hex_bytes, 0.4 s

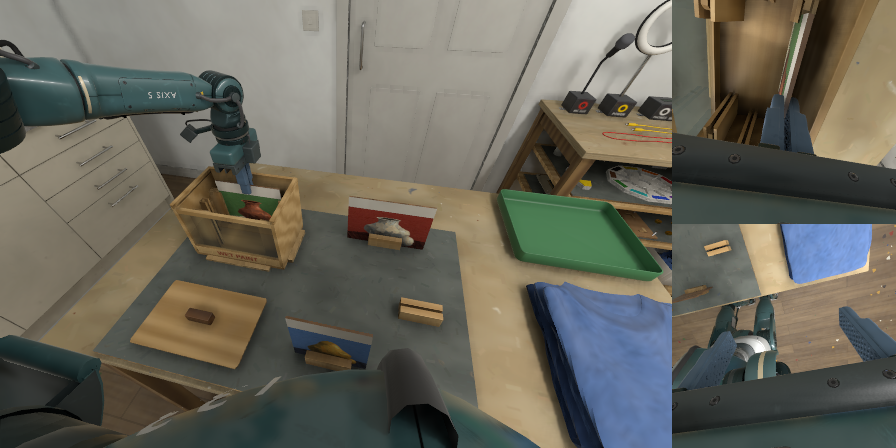R 352 9 101, 0 100 0, 98 0 -22, 110. L -206 378 503, 0 100 0, 22 0 98, 3. Base. Head 13 45. Camera 523, 0 70 71, 100 0 0

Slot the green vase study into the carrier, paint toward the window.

8008008008008008000008007FF807800800800DCF800800800800800
